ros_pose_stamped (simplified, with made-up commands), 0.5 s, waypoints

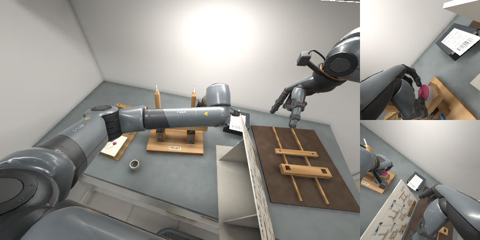R 523 -191 336, -46 8 -88, 89 6 -46, 70, tips 17 -13 122, 29 103 124, 6 44 75, -13 40 67. L 593 64 164, -17 26 -95, -98 -14 13, 14, tips 17 -25 108, 26 -66 109, 6 -44 75, -13 -40 67. Base. Head 17 49. Camera 125 23 685, 63 19 -75, 29 -96 0
right_pose: {position: {x: 0.5226, y: -0.1911, z: 0.3359}, orientation: {x: -0.670, y: -0.702, z: 0.135, w: 0.199}}
right_gripper: {position: 0.0703}
right_thumb: {thumb_x: 0.0169, thumb_y: -0.0130, thumb_z: 0.1217}
right_index: {index_x: 0.0288, index_y: 0.1035, index_z: 0.1244}
right_middle: {middle_x: 0.0056, middle_y: 0.0441, middle_z: 0.0752}
right_ring: {ring_x: -0.0131, ring_y: 0.0402, ring_z: 0.0667}
left_pose: {position: {x: 0.5927, y: 0.0641, z: 0.1637}, orientation: {x: -0.739, y: 0.656, z: 0.149, w: 0.042}}
left_gripper: {position: 0.0136}
left_thumb: {thumb_x: 0.0174, thumb_y: -0.0247, thumb_z: 0.1076}
left_index: {index_x: 0.0257, index_y: -0.0656, index_z: 0.1087}
left_middle: {middle_x: 0.0056, middle_y: -0.0440, middle_z: 0.0749}
left_ring: {ring_x: -0.0131, ring_y: -0.0403, ring_z: 0.0666}
base: {forward: 0.0000, left: 0.0000, turn_left: 0.000}
head: {pan: 0.296, tilt: 0.855}

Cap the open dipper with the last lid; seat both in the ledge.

right_pose: {position: {x: 0.5227, y: -0.1910, z: 0.3359}, orientation: {x: -0.670, y: -0.702, z: 0.135, w: 0.200}}
right_gripper: {position: 0.0701}
right_thumb: {thumb_x: 0.0171, thumb_y: -0.0132, thumb_z: 0.1216}
right_index: {index_x: 0.0295, index_y: 0.1057, index_z: 0.1234}
right_middle: {middle_x: 0.0056, middle_y: 0.0441, middle_z: 0.0751}
right_ring: {ring_x: -0.0133, ring_y: 0.0402, ring_z: 0.0661}
left_pose: {position: {x: 0.5967, y: 0.0586, z: 0.1826}, orientation: {x: -0.739, y: 0.656, z: 0.149, w: 0.042}}
left_gripper: {position: 0.0117}
left_thumb: {thumb_x: 0.0176, thumb_y: -0.0268, thumb_z: 0.1076}
left_index: {index_x: 0.0260, index_y: -0.0662, index_z: 0.1087}
left_middle: {middle_x: 0.0056, middle_y: -0.0440, middle_z: 0.0751}
left_ring: {ring_x: -0.0132, ring_y: -0.0403, ring_z: 0.0662}
